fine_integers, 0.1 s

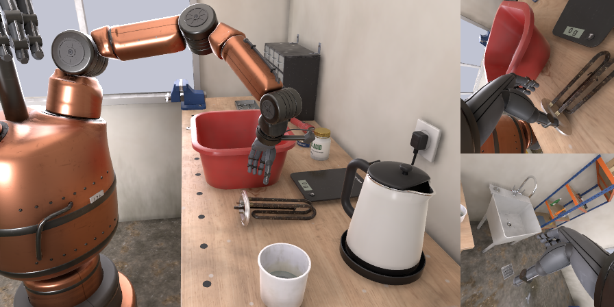R 477 -145 506, 0 0 -100, 97 -24 0, 81, tips 13 -10 103, 18 89 104, 3 90 105, -11 90 102. L 493 348 125, 4 -27 -96, 71 -67 22, 72, tips 13 3 105, 18 -81 106, 3 -82 106, -10 -82 102. Camera 915 -321 563, -56 71 -43, 79 62 -1
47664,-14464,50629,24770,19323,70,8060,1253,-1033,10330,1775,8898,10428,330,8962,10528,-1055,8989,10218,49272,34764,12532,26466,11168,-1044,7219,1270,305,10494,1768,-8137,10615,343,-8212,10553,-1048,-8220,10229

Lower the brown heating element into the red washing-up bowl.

47655,-14466,50633,24769,19324,72,8060,1251,-1032,10330,1776,8896,10428,329,8961,10529,-1056,8988,10219,49391,34330,9991,26414,11291,-1029,6628,1270,5,10594,1768,-8237,10615,343,-8312,10553,-1048,-7820,10229
